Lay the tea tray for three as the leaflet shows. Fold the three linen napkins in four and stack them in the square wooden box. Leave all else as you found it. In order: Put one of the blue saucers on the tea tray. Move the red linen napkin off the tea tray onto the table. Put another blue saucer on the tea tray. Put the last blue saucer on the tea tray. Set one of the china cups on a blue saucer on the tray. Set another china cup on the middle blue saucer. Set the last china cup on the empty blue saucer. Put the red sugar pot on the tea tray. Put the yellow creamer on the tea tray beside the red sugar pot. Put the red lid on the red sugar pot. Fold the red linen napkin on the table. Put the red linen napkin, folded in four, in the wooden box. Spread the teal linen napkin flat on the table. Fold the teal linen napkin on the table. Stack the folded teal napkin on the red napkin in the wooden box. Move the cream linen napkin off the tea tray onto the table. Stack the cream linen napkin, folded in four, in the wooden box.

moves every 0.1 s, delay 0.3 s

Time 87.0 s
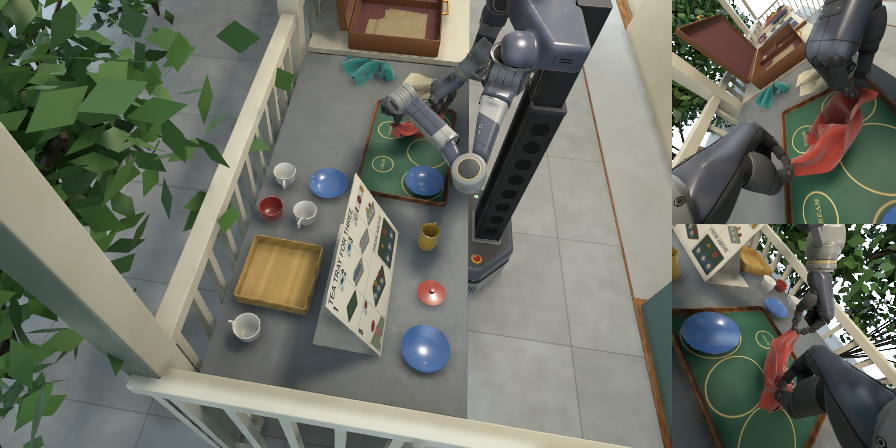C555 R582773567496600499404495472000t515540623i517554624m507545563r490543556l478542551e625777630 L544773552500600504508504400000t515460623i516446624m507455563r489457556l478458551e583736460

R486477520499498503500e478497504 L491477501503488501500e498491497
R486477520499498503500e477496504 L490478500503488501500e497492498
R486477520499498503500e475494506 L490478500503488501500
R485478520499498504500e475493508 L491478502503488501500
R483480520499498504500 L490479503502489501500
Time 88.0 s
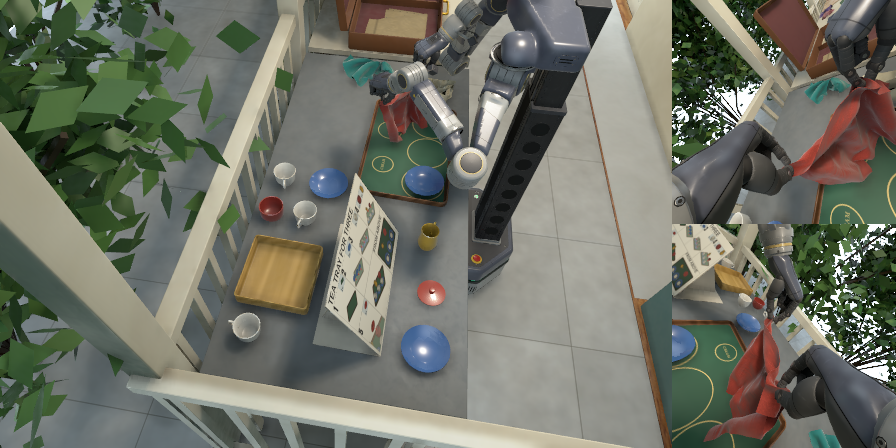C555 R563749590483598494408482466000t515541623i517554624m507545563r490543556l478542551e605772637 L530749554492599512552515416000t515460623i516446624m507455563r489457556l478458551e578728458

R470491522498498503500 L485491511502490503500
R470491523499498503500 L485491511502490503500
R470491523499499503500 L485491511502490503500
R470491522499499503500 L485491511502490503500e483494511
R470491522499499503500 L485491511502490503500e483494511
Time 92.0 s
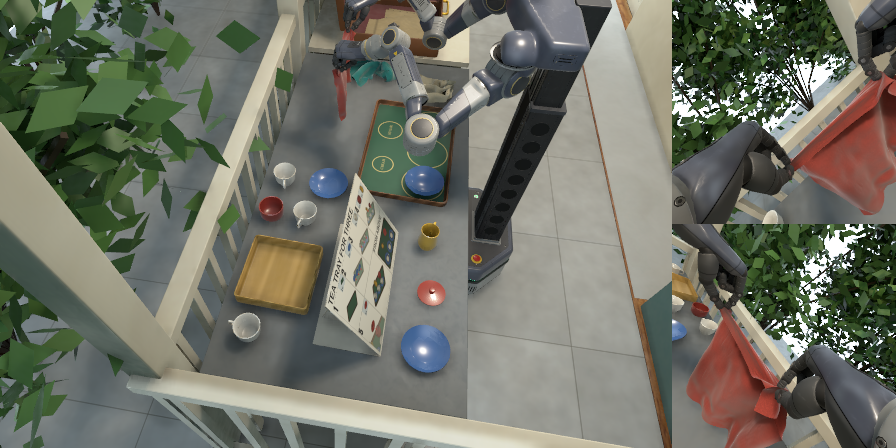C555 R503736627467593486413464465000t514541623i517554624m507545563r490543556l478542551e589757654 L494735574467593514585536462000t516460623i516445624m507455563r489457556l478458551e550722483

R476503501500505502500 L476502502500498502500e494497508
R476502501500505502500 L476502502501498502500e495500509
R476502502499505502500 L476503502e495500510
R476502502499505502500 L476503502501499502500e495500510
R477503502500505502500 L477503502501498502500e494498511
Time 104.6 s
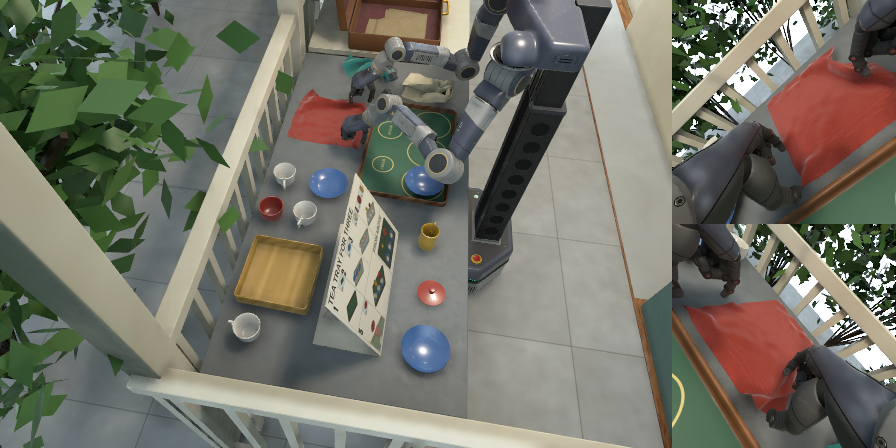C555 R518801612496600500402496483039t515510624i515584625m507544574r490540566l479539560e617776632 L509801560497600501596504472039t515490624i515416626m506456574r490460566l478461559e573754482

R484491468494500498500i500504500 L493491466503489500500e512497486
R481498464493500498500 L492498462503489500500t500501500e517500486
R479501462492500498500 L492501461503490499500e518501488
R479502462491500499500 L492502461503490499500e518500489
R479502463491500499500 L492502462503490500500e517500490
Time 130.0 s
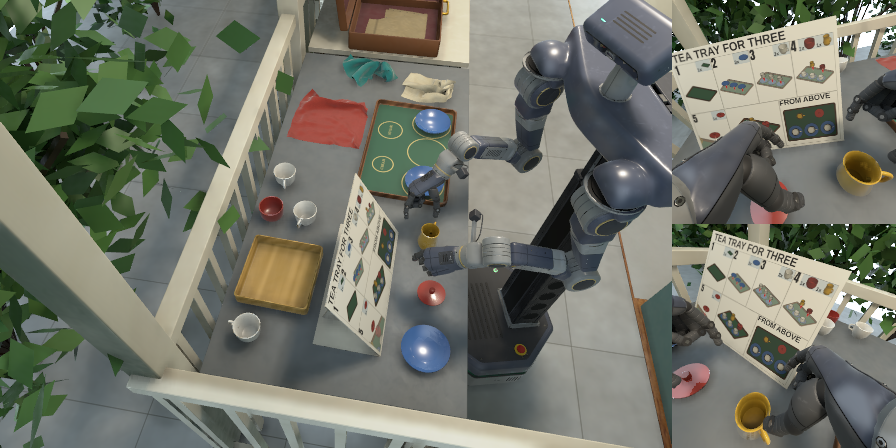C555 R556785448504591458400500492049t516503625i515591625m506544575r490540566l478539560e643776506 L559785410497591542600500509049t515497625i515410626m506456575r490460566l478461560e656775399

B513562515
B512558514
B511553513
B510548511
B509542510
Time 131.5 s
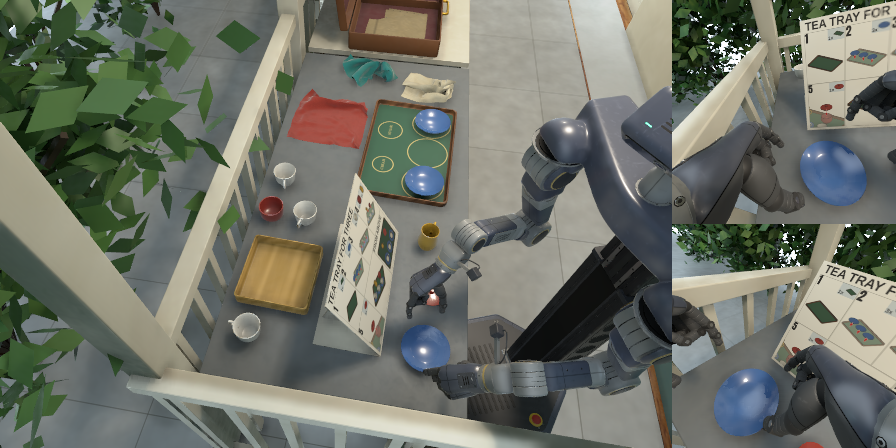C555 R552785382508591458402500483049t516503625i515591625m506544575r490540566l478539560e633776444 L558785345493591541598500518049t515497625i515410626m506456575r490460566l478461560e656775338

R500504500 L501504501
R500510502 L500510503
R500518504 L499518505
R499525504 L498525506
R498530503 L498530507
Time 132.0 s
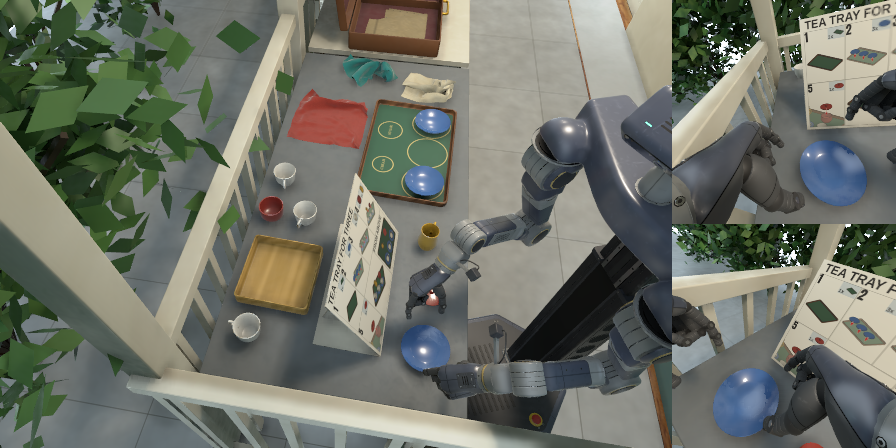C555 R551788382508591458402500482049t516503625i515591625m506544575r490540566l478539560e634776444 L558788345493591541598500518049t515497625i515410626m506456575r490460566l478461560e657775338

R498530503 L498530507
R499528503 L499527505
R500524502 L499524504
R501520501 L500520503501499500500
R501516500 L501516502
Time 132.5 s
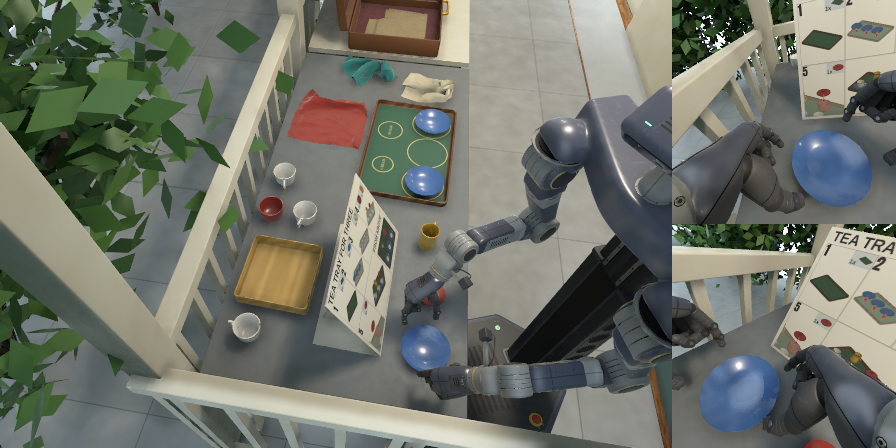C555 R550803384508591458402501482049t516503625i515591625m506544575r490540566l478539560e640774446 L557803348493591542598500518049t515497625i515410626m506456575r490460566l478461560e662774338

R501512498 L501512502
R501508497 L500508503
R502504496 L500504504
R502500495 L500501505
R502500495 L500501506i500500499
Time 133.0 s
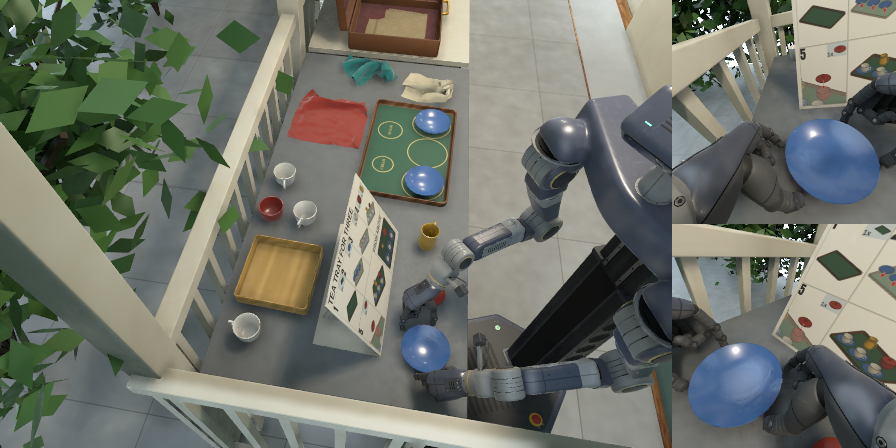C555 R550811383508591458402500482049t516503625i515591625m506544575r490540566l478539560e641774446 L556811349493590542598499519049t515497625i515410626m506456575r490460566l478461560e663773338

R501500496 L500501506t500498500i500501500m500500499l501500499
R501499497 L500501505t500497500m500500497r500500498l501500498
R501499498 Li500502500
L501501502m500500497r500500497l500500498
Lt500497500
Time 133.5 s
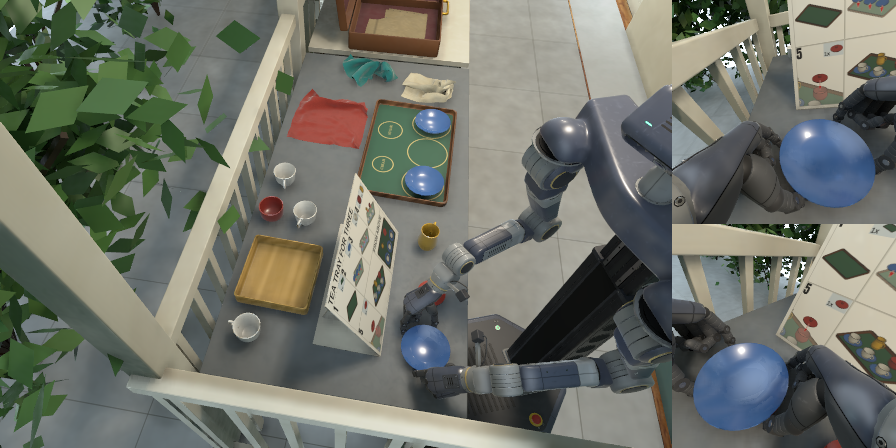C555 R551811380508591458402500483049t515503625i515591625m506544575r490540566l478539560e640774446 L556811352492590542598500519048t515496624i515410626m506456573r490460565l479461558e663773338

R501500500
Rt500500499 Li500501500
Lm500500501r500500501
R500498500 L500499501l500500501
R500496500 L500498501
R501494500 L500494501m500500501
R501492500t500500501 L501491500t501504500i500498500m500500503r500500502l500500502
R501491500 L501491500
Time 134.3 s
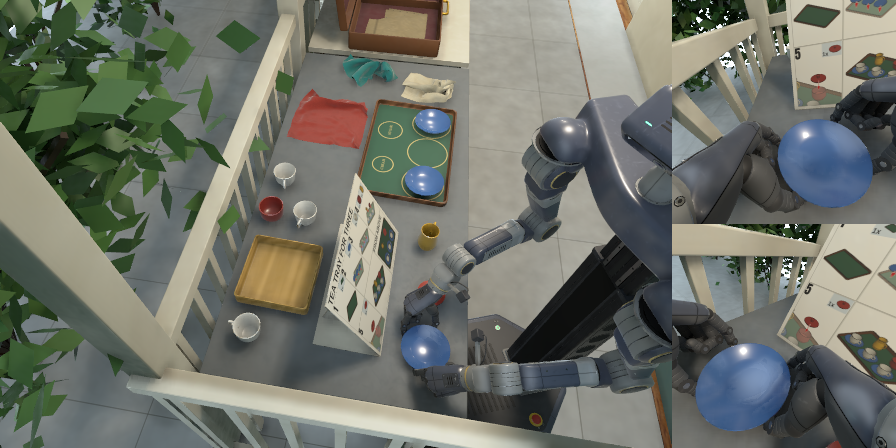C555 R551811380508591458402500483049t515503624i515591625m506544575r490540566l478539560e640774446 L556811352493590542598499519045t514494624i515411625m506456571r490460564l479461557e663773338

R501491500i500499500 L501491500t501504500i500498500
R501493500 L500493501t501503500
R501495500i500498500 L500496501
Rt500502500i500497500m500500498r500500499l501500499 L501497500t501501500
Rm500500497r500500498l501500498 L501498500t501500500
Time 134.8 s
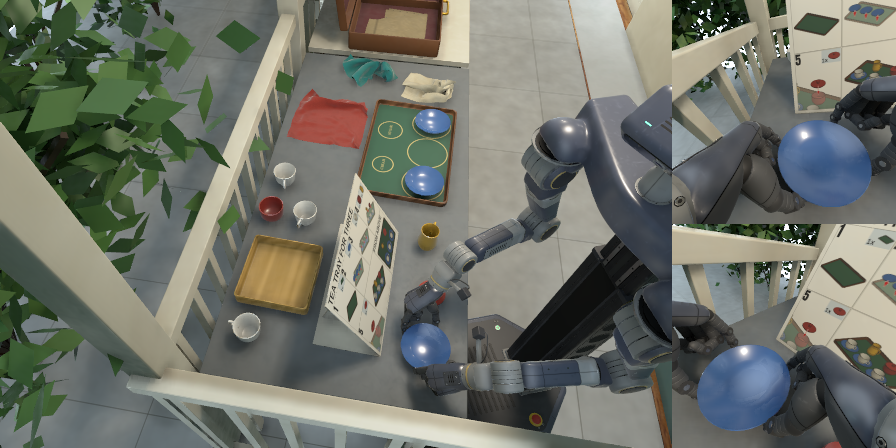C555 R551807380508591458402500483050t515502625i515591625m506544575r490540566l478539560e639774446 L556807352492590542598499519050t515498624i515409625m506456574r490460566l478461559e662773338

Rt501503500m500500497r500500497 Lt501497500i501503500m500500499
Rl500500498 Li500503500m500500498r500500498l501500498
Rt501501500 Lt500497500i500503500m500500497
R501499500 L501499501t500497500i500503500r500500498
R501498500r500500501l500500501 L501498501
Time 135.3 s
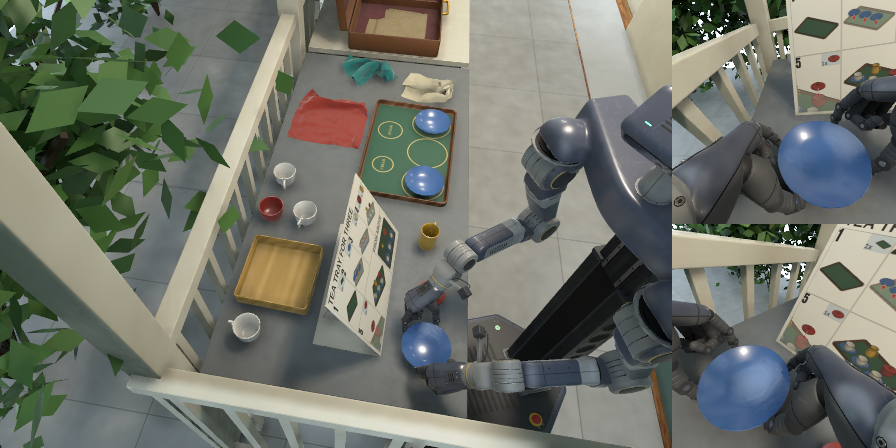C555 R551806380508591458402500483048t515504625i515589625m506544571r490540563l479539557e639774446 L556806352493590542598499519049t515498624i515411625m506456572r490460564l479461558e662773338

R501497499m500500501 L501497501t501498500
R501496499 L501497501t501499500i500501500
R501496499 L501496502
R501495499t501500500 L501495502m500500501r500500501
R501493499i501499500 L501493502
R501490499r500500501 L501490502l500500501
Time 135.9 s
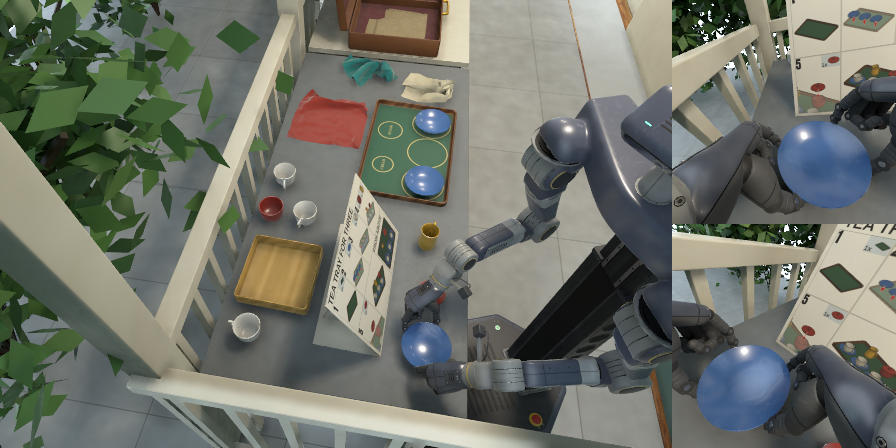C555 R551805380508591458402500483048t514504624i514589625m506544572r490540564l478539558e639774446 L556805352492590542598499519048t514497624i514411625m506456571r490460563l479461558e662774338

R501485499m500500501 L500485501
R502480499 L501481501
R501478499 L501479501
R501477499 L501478501
R501478499 L500478501500501500500
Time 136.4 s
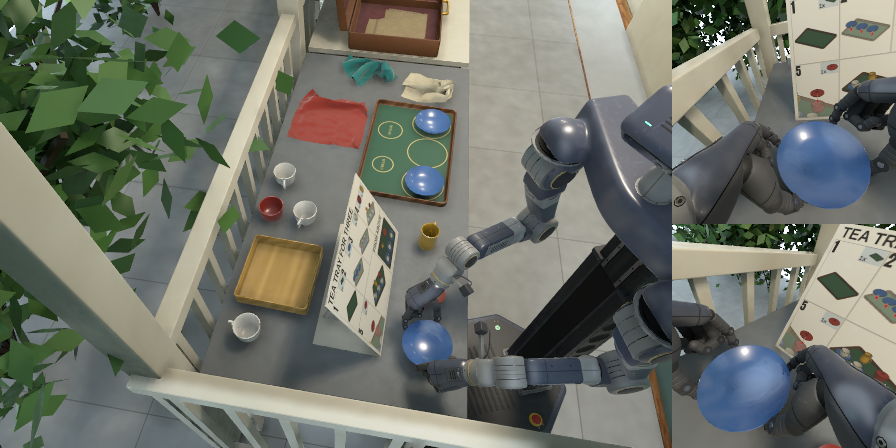C555 R551799380508591458401500483049t514503624i515589625m506544573r490540565l478539558e637775445 L556799352492590542598499519048t513497624i514411625m506456572r490460564l479461558e661774337

R501480499 L500479501t502499501m500500501
R502484499 L501484501
R502489499 L501490502
L501495502t502499500
hold
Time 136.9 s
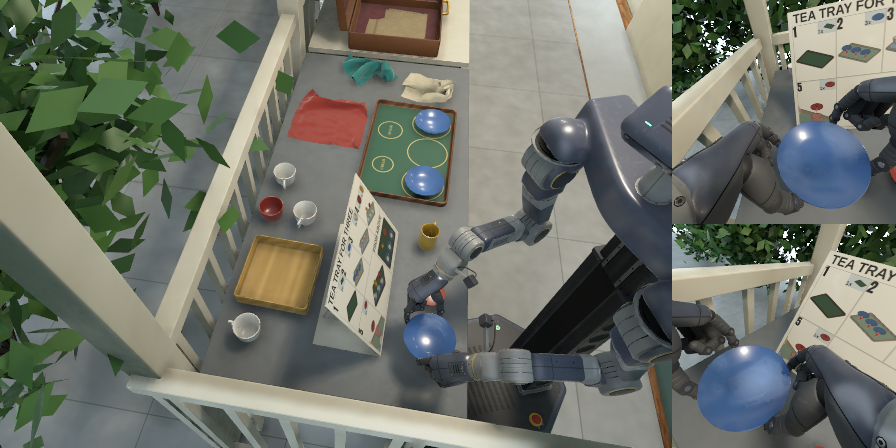C555 R551789380507591458401500483049t514503624i515589625m506544573r490540565l478539558e632776444 L555789352493590542598500518049t513498624i514411625m506456573r490460564l479461558e656775337

L501499501
R501499499
B500499500
B498494498
B495484494
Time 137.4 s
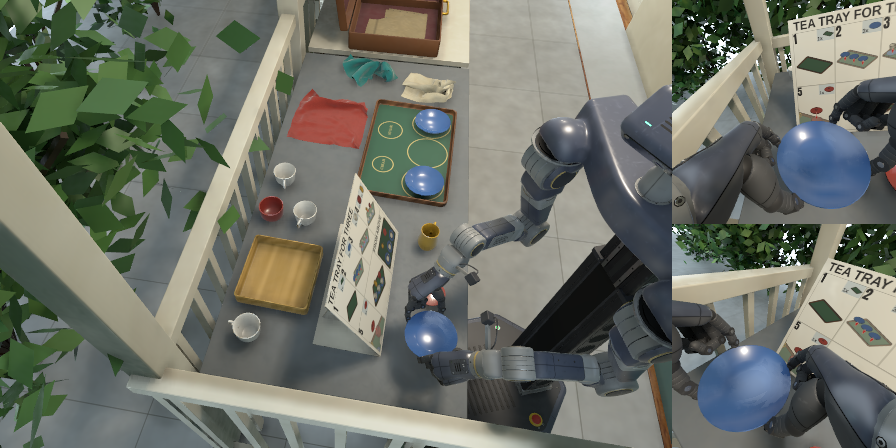C555 R551787380508591458401500483049t514503624i515589625m506544573r490540565l478539558e632776444 L556787352493590542598499518049t513498624i514411625m506456573r490460564l479461558e655776337

B492473489
B490463485
B487454482
B484447480
B482442478
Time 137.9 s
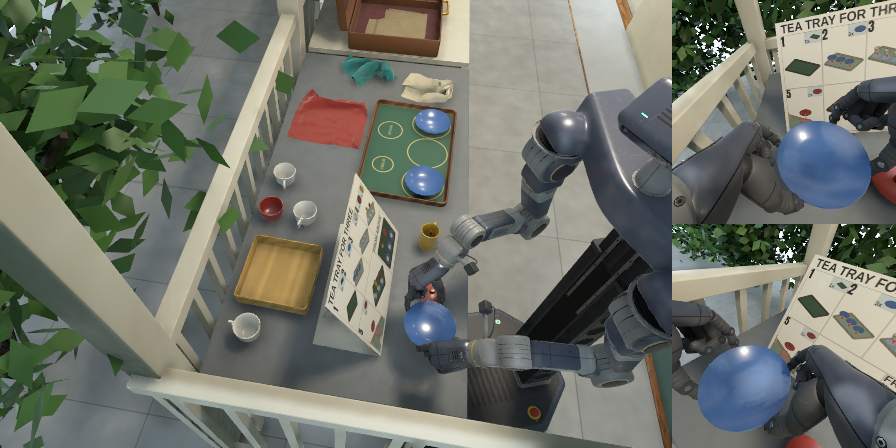C555 R552787393506591459401500486049t514503624i515589625m506544573r490540565l478539558e635776455 L556787366494590543599499515049t513498624i514411625m506456573r490460564l479461558e655775348

B482440476
B482439476
B482440476
B483443478
B485448480
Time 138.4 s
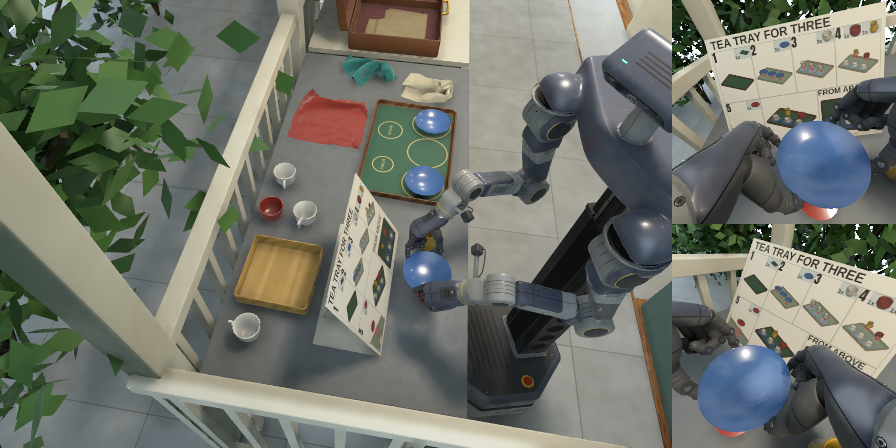C555 R557787435503591458400500494049t514503624i515589625m506544573r490540565l478539558e644776489 L558787407498590543600500507049t513498624i514411625m506456573r490460564l479461558e655775380

B487455482
B489465486
B492475490
B496485494
B499493497
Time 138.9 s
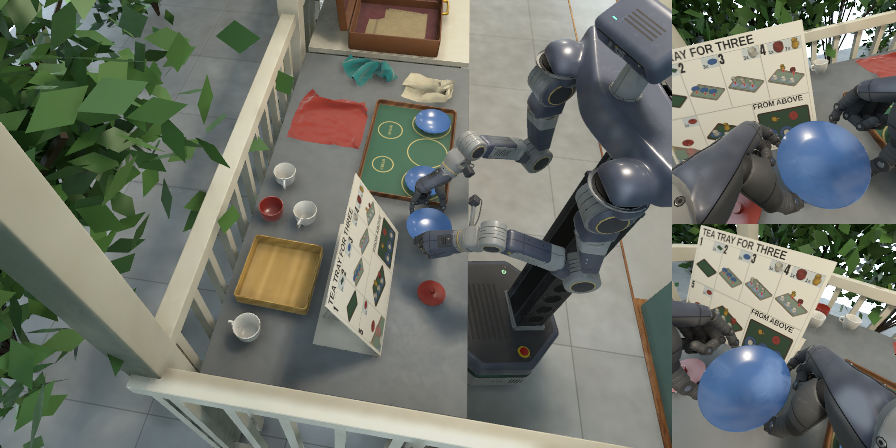C555 R564787470500590457400500502049t514503624i515589625m506544573r490540565l478539558e655776517 L563787442501591542600500499049t514498624i514411625m506456573r490460564l479461558e658776408

B500492497
B500481493
B499469488
B499458484
B499450481
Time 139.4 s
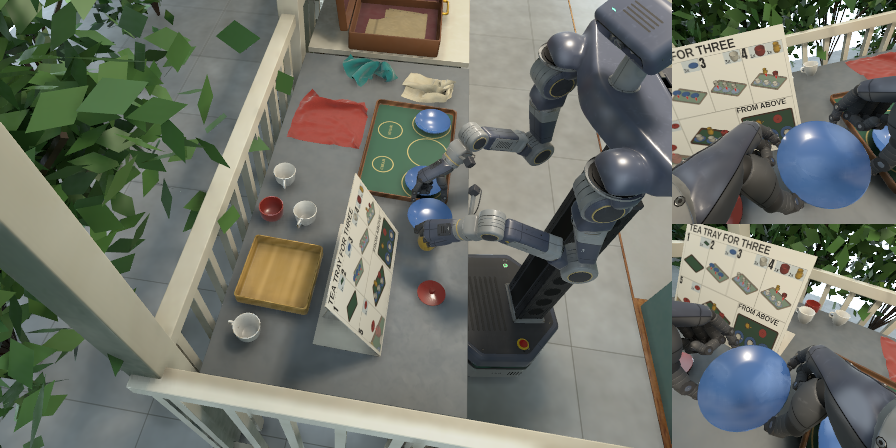C555 R565787477499591458400500504049t514503624i515589625m506544573r490540565l478539558e657776525 L564787450502590544600499497049t513498624i514411625m506456573r490460564l479461558e658776416

B498443478
B497439476
B498438475
B498438476
B498440477
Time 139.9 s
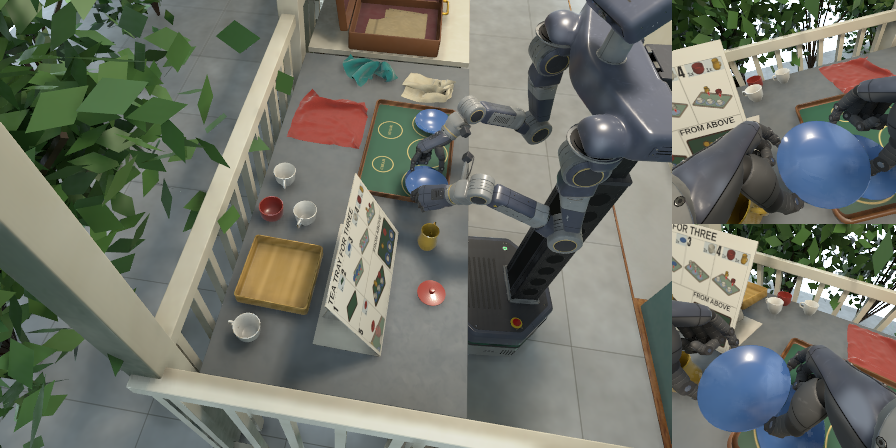C555 R568787515496591458401500511049t514503624i515589625m506544573r490540565l478539558e664776553 L565787487505590543599499490049t514498624i514411625m506456573r490460564l479461558e656776444

B498444478
B498451480
B499460484
B499469488
B500480492
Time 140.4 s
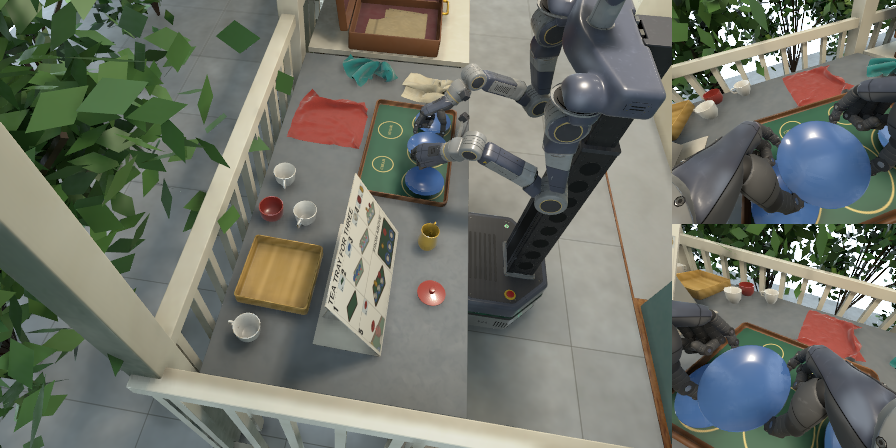C555 R575787555492590458402500520049t514503624i515589625m506544573r490540565l478539558e674776584 L570787528509591542598499481049t514498624i514411625m506456573r490460564l479461558e657775476

B500492497
hold
hold
hold
hold
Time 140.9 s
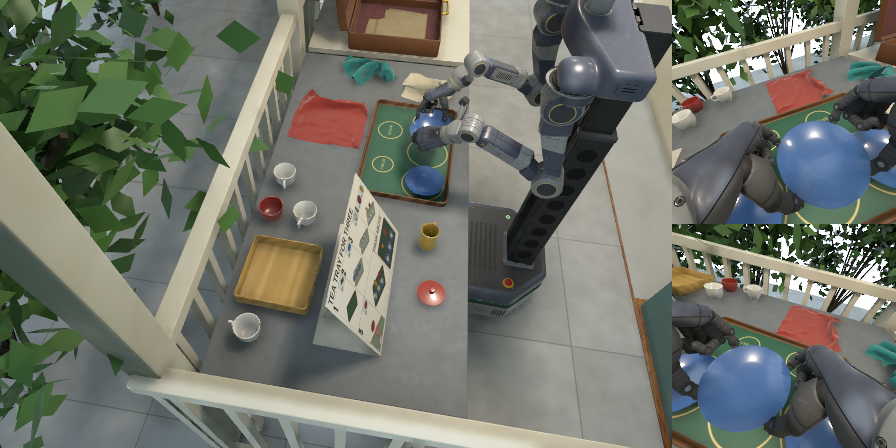C555 R578787566491591458403500522049t514503624i515589625m506544573r490540565l478539558e677776594 L572787539510590542598499479049t514498624i514411625m506456573r490460564l479461558e657775486

hold
R502503501 L502503501
R503507500 L503507500
R504512499 L504513500
R505517500 L505517501
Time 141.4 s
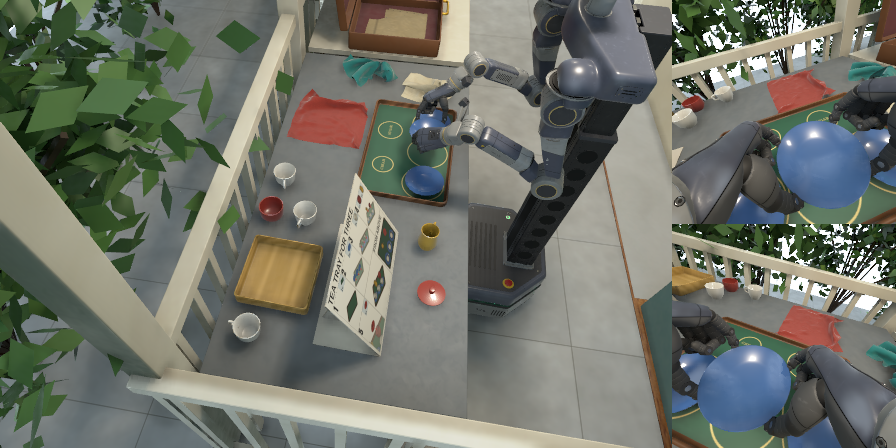C555 R578788566491591459403500522049t514503624i515589625m506544573r490540565l478539558e678776593 L572788539510590542598499479049t514498624i514411625m506456573r490460564l479461558e658775486

R506520501 L506520501
R506521501 L507521501
R505520500 L506520501
R504518500 L504517501
R503515500 L503515501
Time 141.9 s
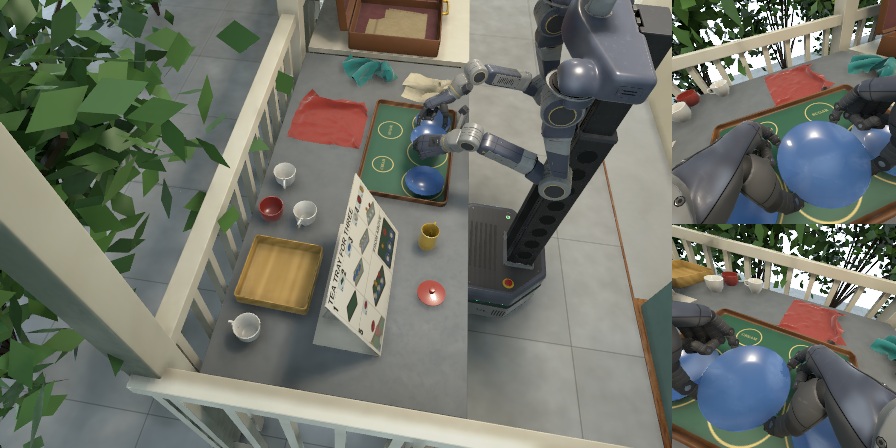C555 R580798566491591459402500522049t514503624i515589625m506544573r490540565l478539558e685774593 L574798539510590542598499478049t514498624i514411625m506456573r490460564l479461558e664774484

R502513499 L502513500
R501511499 L501512500
R501511499 L501511500
R501510499 L501510500
R501509499 L501509500
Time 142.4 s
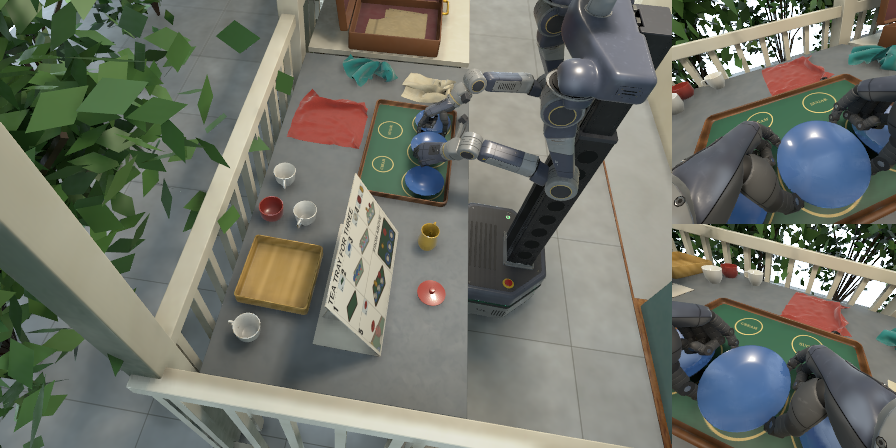C555 R581805566491591459402500522049t514503624i515589625m506544573r490540565l478539558e688773592 L575805539510590542598499478049t514498624i514411625m506456573r490460564l479461558e667772483

R500506500 L501506500
R500504500 L501504501
hold
R501500499
hold
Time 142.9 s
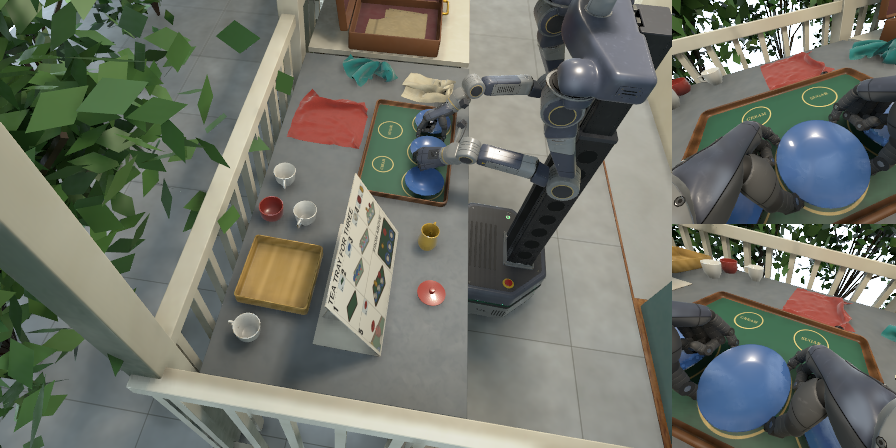C555 R581810566491591459402500522049t514503624i515589625m506544573r490540565l478539558e689773592 L575810539510590542598500478049t514498624i514412625m506456573r490460564l479461558e668772483

hold
R500500500
Rt500501500 Lt500499500
R501500501t500499500i500501500 L501501499t500501500i500499500
Rt500498500i500502500 Lt500503500i500497500
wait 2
Rt500497500i500504500 Lt500503500i500495500
Rt501499500m500500501r500500501l500500501 L500501499
